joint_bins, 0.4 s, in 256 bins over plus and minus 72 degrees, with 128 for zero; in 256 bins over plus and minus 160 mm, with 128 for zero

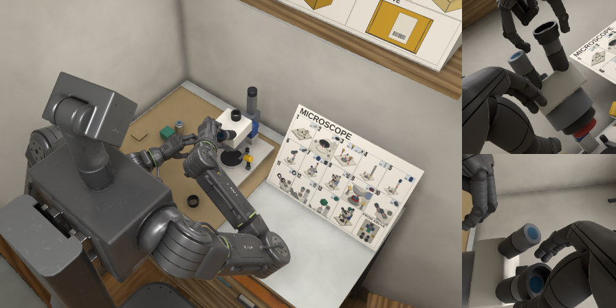R joints 38 20 -64 127 -7 -69 7, 473 54 255, 75 -4 -66, 37 85 37, 55, tips 12 4 104, 17 71 106, 6 72 105, -8 35 50, -18 33 45. L joints -23 20 -12 124 0 -4 13, 441 132 156, 77 -28 -57, -53 20 -82, 38, tips 12 -14 105, 20 -65 105, 5 -65 105, -8 -34 55, -18 -32 50. Torso joints 774. Base. Camera -182 -554 1278, 48 40 -78, 64 -77 0

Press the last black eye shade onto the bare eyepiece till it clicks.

129 129 128 135 131 123 126 169 128 131 128 129 127 127 127 126 127 128 128 131 128 128 128 128 128 128 128 128 128 128 122 128 128 128 128 128 128 128 128 128 128 128 128 128 128 128 128 128 128 128
